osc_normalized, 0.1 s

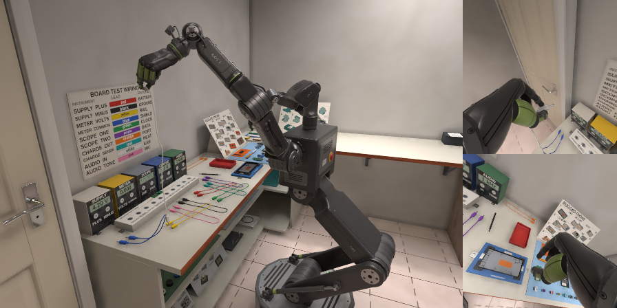R 424 -194 254, 0 0 -100, 100 0 0, 10, tips 15 29 125, 16 64 126, 6 44 75, -10 40 66, -21 39 59. L 353 611 580, 46 9 -88, -14 -98 -17, 1, tips 16 -35 124, 16 -57 126, 6 -44 65, -10 -42 57, -22 -41 52. Base. Camera -443 1235 665, 56 -77 -32, -81 -58 -2

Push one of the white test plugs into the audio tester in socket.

[0.001, -0.002, -0.001, 0.000, 0.000, 0.000, 0.79, 0.000, 0.000, 0.000, 0.000, 0.000, 0.000, 0.000, 0.000, 0.000, 0.000, 0.000, 0.000, 0.000, 0.000, 0.000, 0.000, 0.000, 0.000, 0.000, 0.000, 0.000, 1.00, 0.000, 0.000, 0.000, 0.000, 0.000, 0.000, 0.000, 0.000, 0.000, 0.000, 0.000, 0.000, 0.000, 0.000, 0.000, 0.000, 0.000, 0.000]
